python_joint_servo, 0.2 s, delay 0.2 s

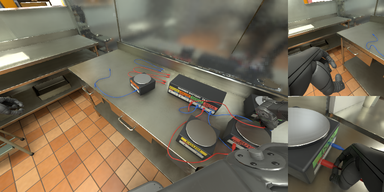R joints 38 105 -89 81 64 -45 153, 201 -770 23, 37 -24 -90, -75 -64 -14, 0, tips 14 32 90, 16 45 91, 6 37 56, -8 34 50, -17 33 45. L joints 117 79 -121 102 86 -37 57, 559 362 209, 20 -51 -84, -94 -34 -2, 8, tips 15 -25 90, 15 -54 91, 5 -36 62, -8 -34 55, -18 -33 50. Torso joints 787. Base. Head -20 45. Camera 125 -26 560, 67 -24 -71, -34 -94 0
right.servo_j([0.668, 1.824, -1.548, 1.410, 1.112, -0.788, 2.677])
right.gripper.move(0.000)
right.move_thumb(0.014, 0.032, 0.090)
right.move_index(0.016, 0.045, 0.091)
right.move_middle(0.006, 0.037, 0.056)
right.move_ring(-0.008, 0.034, 0.050)
right.move_little(-0.017, 0.033, 0.045)
left.servo_j([2.045, 1.381, -2.105, 1.787, 1.501, -0.642, 0.989])
left.gripper.move(0.008)
left.move_thumb(0.015, -0.025, 0.090)
left.move_index(0.015, -0.054, 0.091)
left.move_middle(0.005, -0.036, 0.062)
left.move_ring(-0.008, -0.034, 0.055)
left.move_little(-0.018, -0.033, 0.050)
torso.move(0.787)
base.move(0.000, 0.000, 0.000)
head.move(-0.348, 0.784)

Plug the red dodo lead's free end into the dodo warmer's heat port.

right.servo_j([0.665, 1.845, -1.552, 1.449, 1.091, -0.787, 2.706])
right.move_thumb(0.016, 0.041, 0.085)
right.move_index(0.018, 0.036, 0.086)
right.move_middle(0.006, 0.037, 0.053)
right.move_ring(-0.008, 0.034, 0.049)
right.move_little(-0.017, 0.033, 0.044)
left.servo_j([2.045, 1.382, -2.105, 1.786, 1.502, -0.642, 0.987])
left.move_thumb(0.015, -0.024, 0.091)
left.move_index(0.015, -0.055, 0.091)
left.move_middle(0.005, -0.037, 0.063)
left.move_little(-0.017, -0.033, 0.050)
base.move(0.000, 0.000, 0.001)
head.move(-0.346, 0.784)
